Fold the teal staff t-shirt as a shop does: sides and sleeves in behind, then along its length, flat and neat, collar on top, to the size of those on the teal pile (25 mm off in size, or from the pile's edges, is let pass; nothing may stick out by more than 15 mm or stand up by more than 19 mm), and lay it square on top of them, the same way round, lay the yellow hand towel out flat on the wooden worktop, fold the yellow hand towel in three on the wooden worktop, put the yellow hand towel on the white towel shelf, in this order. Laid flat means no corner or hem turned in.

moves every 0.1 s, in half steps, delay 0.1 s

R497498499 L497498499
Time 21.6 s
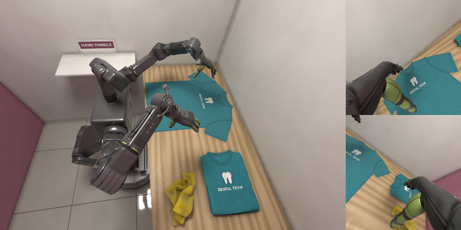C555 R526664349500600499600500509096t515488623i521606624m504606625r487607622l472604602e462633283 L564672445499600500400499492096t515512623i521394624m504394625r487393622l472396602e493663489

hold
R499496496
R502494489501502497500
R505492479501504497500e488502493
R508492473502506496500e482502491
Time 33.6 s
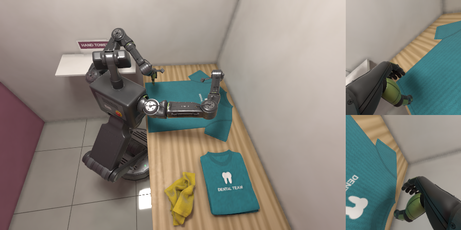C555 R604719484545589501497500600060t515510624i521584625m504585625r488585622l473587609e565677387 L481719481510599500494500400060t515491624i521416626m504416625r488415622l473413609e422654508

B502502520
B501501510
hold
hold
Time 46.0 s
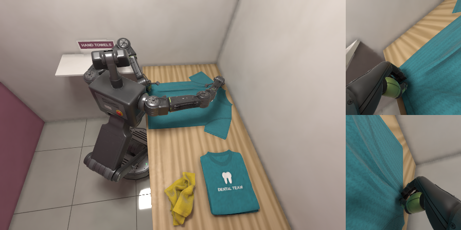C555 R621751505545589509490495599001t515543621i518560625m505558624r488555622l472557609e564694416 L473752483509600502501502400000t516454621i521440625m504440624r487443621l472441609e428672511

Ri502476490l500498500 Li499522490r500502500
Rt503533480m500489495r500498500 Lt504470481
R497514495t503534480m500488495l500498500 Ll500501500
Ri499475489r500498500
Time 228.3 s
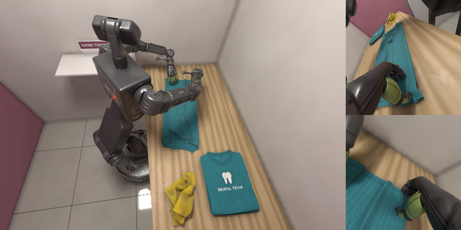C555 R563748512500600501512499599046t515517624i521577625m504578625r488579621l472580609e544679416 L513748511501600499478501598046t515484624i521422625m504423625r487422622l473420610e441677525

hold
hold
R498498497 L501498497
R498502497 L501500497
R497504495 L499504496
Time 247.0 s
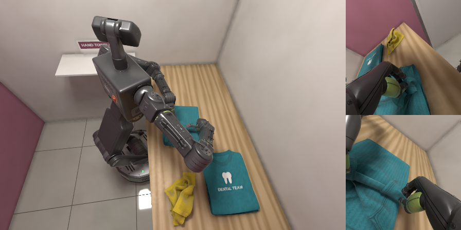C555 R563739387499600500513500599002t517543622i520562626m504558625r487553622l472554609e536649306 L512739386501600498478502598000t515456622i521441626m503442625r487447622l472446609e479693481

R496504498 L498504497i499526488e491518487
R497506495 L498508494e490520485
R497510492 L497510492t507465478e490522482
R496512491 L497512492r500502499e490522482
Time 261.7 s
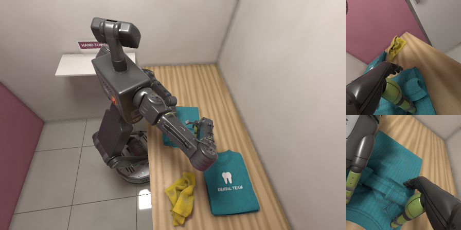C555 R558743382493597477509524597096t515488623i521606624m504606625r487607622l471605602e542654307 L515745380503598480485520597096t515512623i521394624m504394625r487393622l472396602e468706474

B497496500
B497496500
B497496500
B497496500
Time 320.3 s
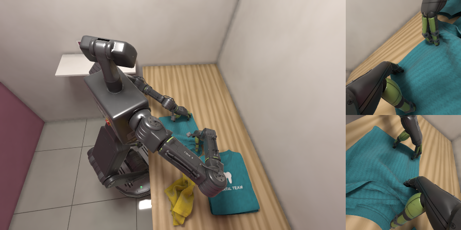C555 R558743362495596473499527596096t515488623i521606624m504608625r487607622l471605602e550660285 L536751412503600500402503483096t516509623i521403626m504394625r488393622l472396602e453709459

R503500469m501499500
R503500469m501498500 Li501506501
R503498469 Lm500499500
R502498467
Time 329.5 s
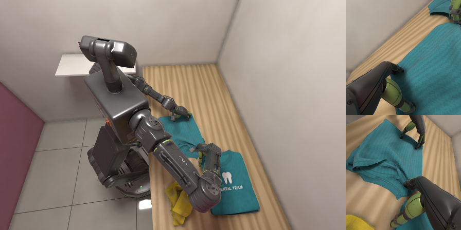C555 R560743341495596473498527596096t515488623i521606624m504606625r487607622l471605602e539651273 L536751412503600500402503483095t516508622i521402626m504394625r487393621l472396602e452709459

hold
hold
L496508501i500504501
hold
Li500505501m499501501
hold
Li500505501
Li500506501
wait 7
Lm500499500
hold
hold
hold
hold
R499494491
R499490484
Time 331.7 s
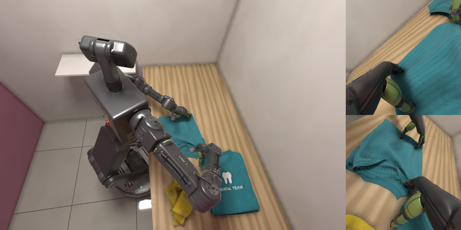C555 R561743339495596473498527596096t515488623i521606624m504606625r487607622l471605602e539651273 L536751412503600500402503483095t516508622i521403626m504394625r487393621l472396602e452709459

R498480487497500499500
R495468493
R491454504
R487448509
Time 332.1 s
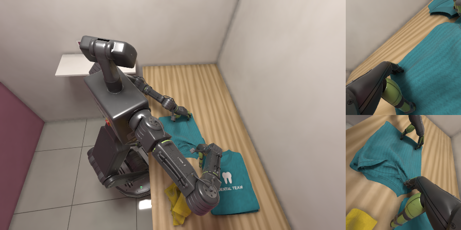C555 R560737338495596472499528596096t515488623i521606624m504606625r487607622l471605602e536648270 L536751412503600500402503483095t516508622i521403626m504394625r487393621l472396602e452709459

R482464517 Li501506501
R479484522
R474496532500498500500
R469498540
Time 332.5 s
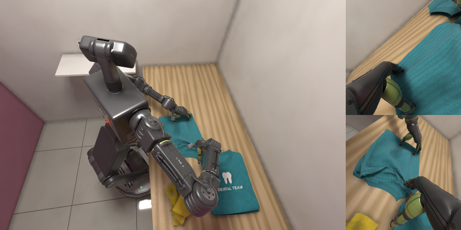C555 R555732343496596472498528596096t515488623i521606624m504606625r487607622l471605602e536648270 L536751412503600500402503483095t516508622i521403626m504394625r487393621l472396602e453709459

R466498545500498500500
R463498549
R462498555500498500500
R462498555
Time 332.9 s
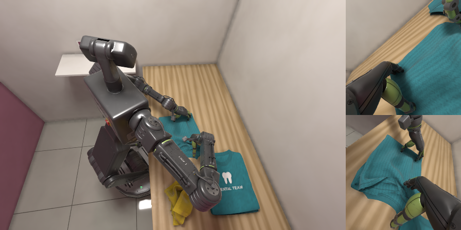C555 R548732353496596472497528596096t515488623i521606624m504606625r487607622l471605602e542652275 L536751412503600500402503483095t516508622i521403626m504394625r487393621l472396602e453709459

R463498552500498500500
R465500548
R467506544e529522536
R471512539e528520537 Lm500499500
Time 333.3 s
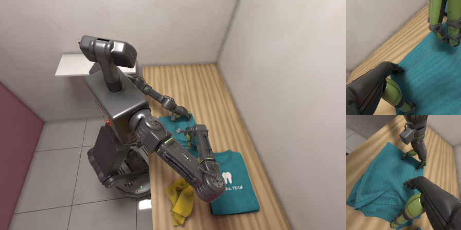C555 R541733364496596471496529596096t515488623i521606624m504606625r487607622l471605602e549658283 L536751412503600500402503483095t516508622i521403626m504394625r487393621l472396602e453709459

R475518534
R478524527501498502500
R485520520
R487514513 Li500506501
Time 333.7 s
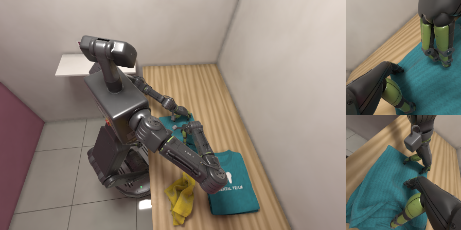C555 R537738371496596472495528596096t515488623i521606624m504606625r487607622l471605602e553663290 L536751412503600500402503483095t516508622i521403626m504394625r487393621l472396602e453709459

R493506507
hold
Lm499498500r500500501
hold
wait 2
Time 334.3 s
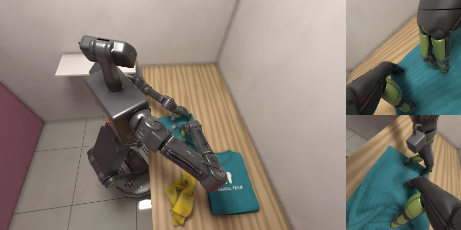C555 R536739371496596472495528596096t515488623i521606624m504606625r487607622l471605602e553664291 L536751412503600500402503483095t516508622i521403626m504394625r487393622l472396602e453709459

Lr500500499
R500498500
hold
hold
hold
hold
hold
Li500506501
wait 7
Lm500498501
hold
hold
Lm500498500
hold
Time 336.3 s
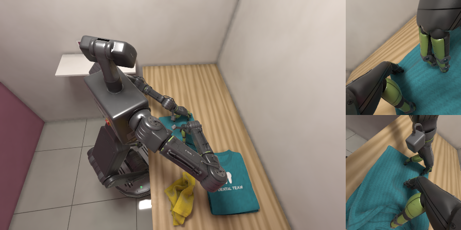C555 R536739371496596472495528596096t515488623i521606624m504606625r487607622l471605602e553664291 L536751412503600500402503483095t516508622i521403626m504394625r488393621l472396602e453709459

hold
Lm500498499
hold
hold
hold
hold
hold
hold
hold
hold
hold
hold
hold
hold
hold
hold
hold
hold
hold
hold
hold
hold
hold
hold
hold
Lm499498500
hold
hold
hold
hold
Lm500498500
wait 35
Li501506501
hold
hold
hold
hold
hold
hold
hold
hold
hold
hold
hold
hold
hold
R497504499
R497510499
R498514497 Li500506501
R497516492502500499500
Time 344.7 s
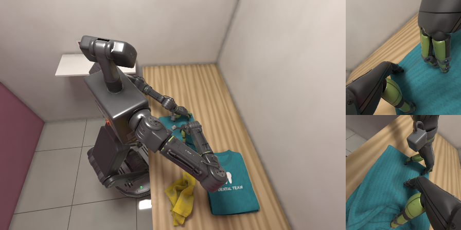C555 R536740371496596472495528596096t515488623i521606624m504606625r487607622l471605602e553665291 L536751412503600500402503483095t516508622i521403626m504394625r488393621l472396602e453709459

R496512483
R497506478
R496502473
R497500471
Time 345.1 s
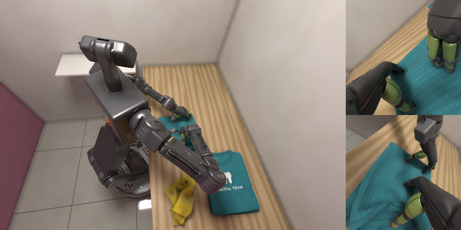C555 R536743366496596473495527596096t515488623i521606624m504606625r487607622l471605602e551663287 L536751412503600500402503483095t516508622i521403626m504394625r488393621l472396602e453709459

R497498471
R495498472 Lm499498500
R495498472
R495498472
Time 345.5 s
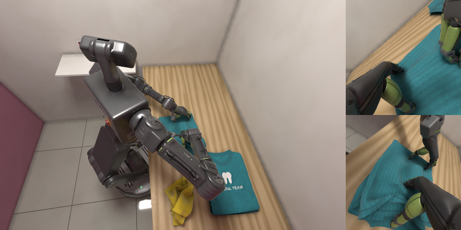C555 R536743361496596473495527596096t515488623i521606624m504606625r487607622l471605602e547659282 L536751412503600500402503483095t516508622i521403626m504394625r488393621l472396602e453709459

R497498471
R497498471
R497498471
R495498472
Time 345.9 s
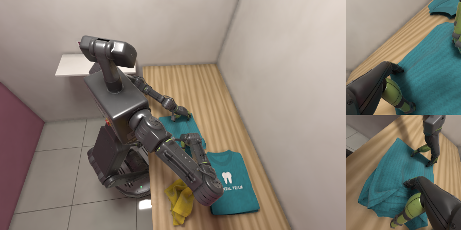C555 R535743354496596473495527596096t515488623i521606624m504606625r487607622l471605602e543655277 L536751412503600500402503483095t516508622i521403626m504394625r488393621l472396602e453709459

R495498472
R495498472
R495498472
R495498472
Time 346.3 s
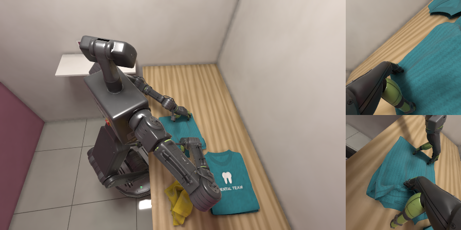C555 R535743348496596473495527596096t515488623i521606624m504606625r487607622l471605602e539651273 L536751412503600500402503483095t516508622i521403626m504394625r488393621l472396602e453709459

R494500473
R494500473
R495498472
R495498472
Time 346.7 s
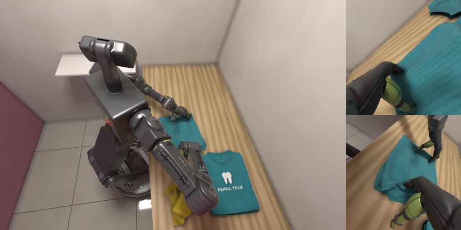C555 R534743340496596473495527596096t515488623i521606624m504607625r487607622l471605602e535647270 L536751412503600500402503483095t516508622i521403626m504394625r488393621l472396602e453709459

R492498471
R491498472
R493498476
R495498482
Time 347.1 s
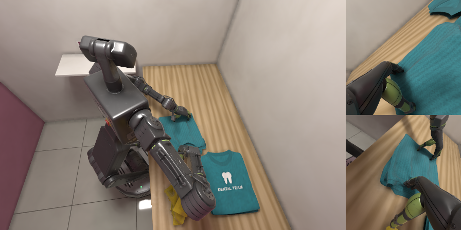C555 R533743335496596473495527596096t515488623i521606624m504607625r487607622l471605602e531642267 L536751412503600500402503483095t516508622i521403626m504394625r488393621l472396602e453709459

R495498486
R496498491 Lm500498500
hold
R499500498
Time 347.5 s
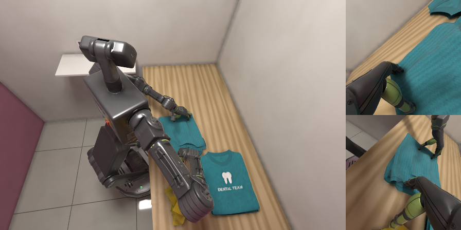C555 R532743332496596473495527596096t515488623i521606624m504607625r487607622l471605602e529641266 L536751412503600500402503483095t516508622i521403626m504393625r488393621l472396602e453709459

R500500500499502498500
R498498501
R497498502500500500500
R498498501
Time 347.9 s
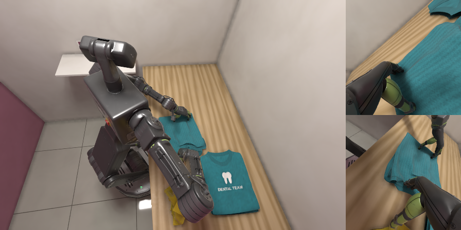C555 R532743332497596472496527596096t515488623i521606624m504607625r487607622l471605602e529641266 L536751412503600500402503483095t516508622i521403626m504393625r488393621l472396602e453709459

hold
hold
hold
hold
hold
hold
hold
hold
hold
Lm500499500
hold
hold
hold
hold
hold
hold
hold
hold
hold
hold
hold
hold
hold
hold
hold
hold
Lm499499500
hold
hold
hold
hold
hold
hold
hold
hold
Lm500499500
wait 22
Lt501500500
hold
hold
hold
hold
hold
Lm500498500
hold
hold
hold
hold
hold
hold
hold
hold
hold
hold
Lm499499500
hold
hold
hold
hold
hold
hold
hold
hold
hold
hold
hold
Li500506502
hold
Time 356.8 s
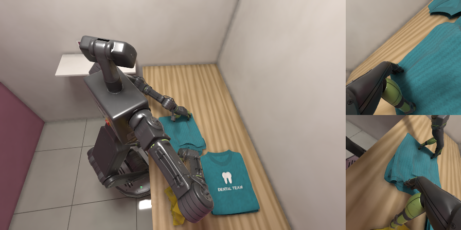C555 R532743332497596472496527596096t515488623i521606624m504607625r487607622l471605602e529641266 L536751412503600500402503483096t516509622i521403626m504394625r488393621l472396602e453709459

Lm500498500
hold
Li500504500
hold
Li501503500
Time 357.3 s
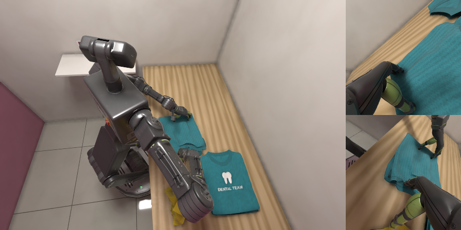C555 R532743332497596472496527596096t515488623i521606624m504607625r487607622l471605602e529641266 L536751412503600500402503483096t516509622i520403626m504393625r488393621l472396602e453709459

hold
Lm500499500
hold
Li500505501
R498494497
R497486492 Li500506501
R498476494
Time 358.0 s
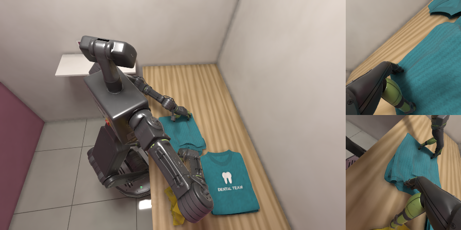C555 R532742331497596472496527596096t515488623i521606624m504607625r487607622l471605602e528639266 L536751412503600500402503483096t516509622i521402626m504393625r488393621l472396602e453709459

R500464500e476484490
R507454507498500501500e474488486
R512446514e480486492
R512454518e491492497
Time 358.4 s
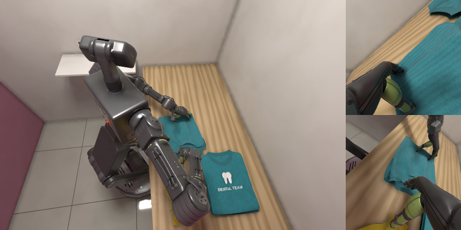C555 R533732332496596472495528596096t515488623i521606624m504607625r487607622l471605602e523636264 L536751412503600500402503483096t516509622i521403626m504393625r488393621l472396602e453709459

R513470523
R516484528
R517490532
R516492538
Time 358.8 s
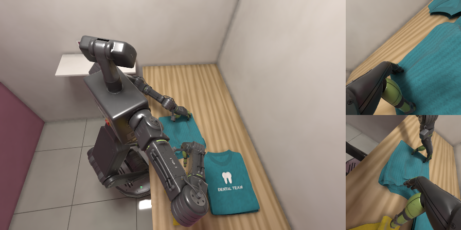C555 R537728337496596472495528596096t515488623i521606624m504607625r487607622l471605602e526638265 L536751412503600500402503483096t516509622i521403626m504394625r488393621l472396602e453709459

R515494543
R517494549
R518494555
R517496561
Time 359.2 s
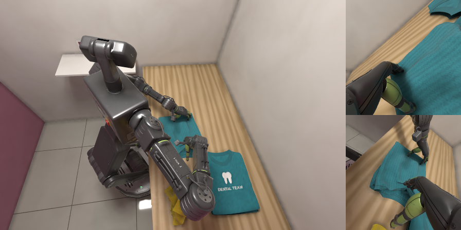C555 R540727346496596472496528596096t515488623i521606624m504607625r487607622l471605602e535646270 L536751412503600500402503483096t516509622i521403626m504394625r488393621l472396602e453709459

R518496565
R518496562
R517498556
R512498545
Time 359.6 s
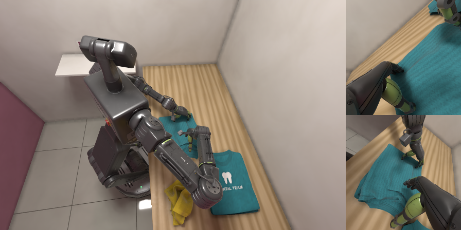C555 R545727361496596472496528596096t515488623i521606624m504607625r487607622l471605602e545655279 L536751412503600500402503483096t516509622i521403626m504394625r488393621l472396602e453709459

R508498536
R504498519
R500498507
hold
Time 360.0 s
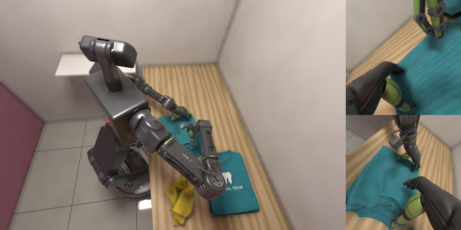C555 R546727366496596472496528596096t515488623i521606624m504607625r487607622l471605602e548658283 L536751412503600500402503483096t516509622i521403626m504394625r488393621l472396602e453709459

hold
hold
Lt500499500
hold
hold
hold
Lm499499500
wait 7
Lm500499500
hold
Li500506502
hold
hold
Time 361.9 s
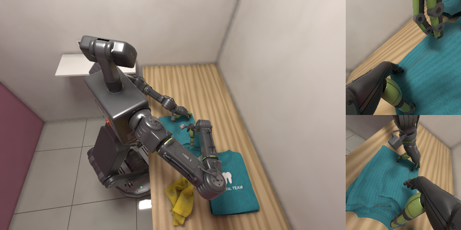C555 R546727366496596472496528596096t515488623i521606624m504607625r487607622l471605602e548658283 L536751412503600500402503483095t516509622i521403627m504394625r488393621l472396602e453709459

hold
Li501504500
Li501503500
Li501502500
hold
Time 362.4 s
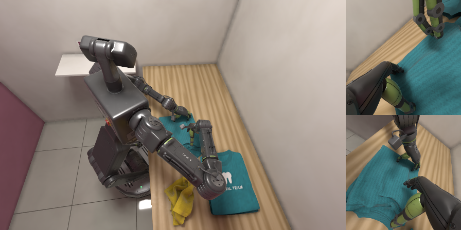C555 R546727366496596472496528596096t515488623i521606624m504607625r487607622l471605602e548658283 L536751412503600500402503483095t516508622i521403626m504393626r488393621l472396602e453709459

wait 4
Li500504501
hold
Lm500499501
hold
hold
hold
Lm500499500
hold
hold
hold
Lm500499500
Lm500499499
hold
hold
Li500503501
hold
hold
hold
Li501502500
Li501501500
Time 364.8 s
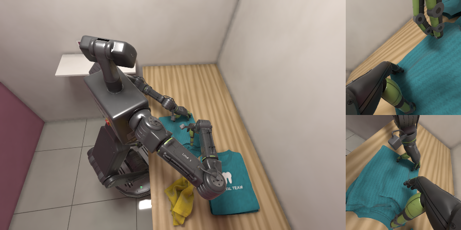C555 R546727366496596472496528596096t515488623i521606624m504607625r487607622l471605602e548658283 L536751412503600500402503483096t516508622i521402626m504393625r488393621l472396602e453709459

Li501500500
hold
Lm499500501
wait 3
Li500500499
hold
Li501499500
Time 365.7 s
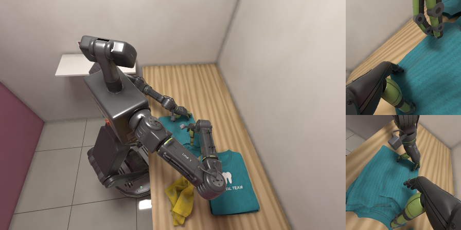C555 R546727365496596472496528596096t515488623i521606624m504607625r487607622l471605602e548658283 L536751412503600500402503483096t516508622i521401625m504393625r488393621l472396602e452709459

Li501500500
Li501502501
Lm500501500
hold
Li500503501
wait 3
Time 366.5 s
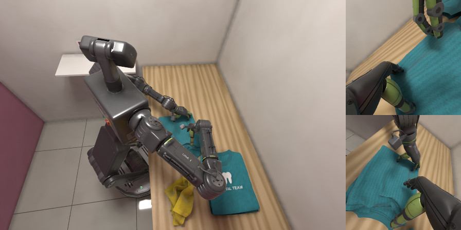C555 R546727366496596472496528596096t515488623i521606624m504607625r487607622l471605602e548658283 L536751412503600500402503483096t516508622i521402626m504394625r488393621l472396602e453709459

hold
Li501502500
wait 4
Li500503501
hold
Li500504501
hold
Lm500500501
Li500504501
Lt501500501
hold
hold
hold
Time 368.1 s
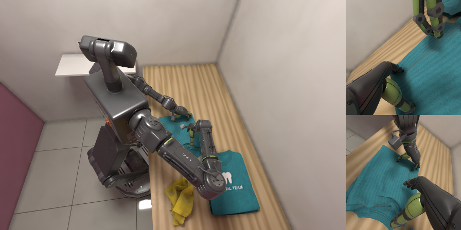C555 R546727366496596472496528596096t515488623i521606624m504607625r487607622l471605602e548658283 L536751412503600500402503483096t516509623i521403626m504394626r488393621l472396602e453709459

Lt501499500
Lm500500499
hold
Li501503501
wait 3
Li500502500m500500501
Li500501500
hold
Li500501500
hold
Li500501500
hold
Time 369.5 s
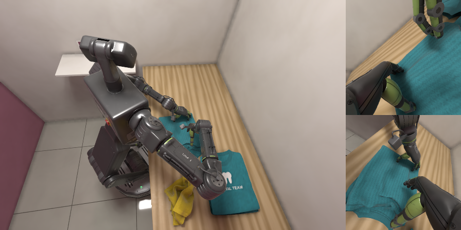C555 R546727366496596472496528596096t515488623i521606624m504607625r487607622l471605602e548658283 L536751412503600500402503483096t516508623i521402626m504393625r488393621l472396602e453709459

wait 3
Li500502501
hold
Li500503501
hold
Li501502500
Li501501500
Li501500500
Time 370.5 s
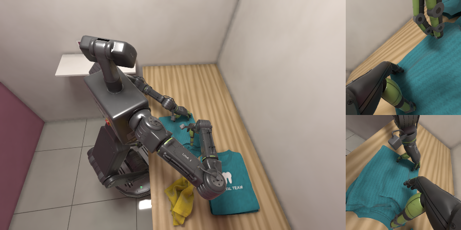C555 R546727366496596472496528596096t515488623i521606624m504607625r487607622l471605602e548658283 L536751412503600500402503483096t516508623i521402626m504394625r488393621l472396602e453709459

hold
Li500501500
hold
hold
hold
hold
Li500502501
Li500503501
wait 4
Li500502500
hold
hold
hold
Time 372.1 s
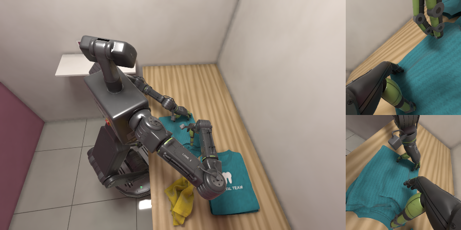C555 R546727366496596472496528596096t515488623i521606624m504607625r487607622l471605602e548658283 L536751412503600500402503483096t516508623i521402626m504394625r488393621l472396602e453709459

Lm500501500
Li500503501
hold
Li500504501
hold
hold
hold
Li500504501
hold
hold
Lm500500501
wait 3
Li500503501m500500499
hold
hold
Li500502500
Li501501500m500500501
